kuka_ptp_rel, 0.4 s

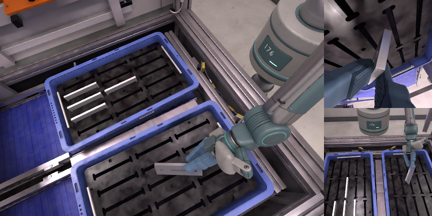R joints -26 54 98 51 -25 15, 721 243 912, 73 -1 -68, 48 71 51, 9. Torso joints 261. Camera 794 254 1460, -14 -38 -91, -90 44 -4

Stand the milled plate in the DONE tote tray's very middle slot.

PTP_REL {A1 0.73, A2 4.11, A3 -5.20, A4 -1.49, A5 -0.71, A6 -30.36}
GRIP(0.0)
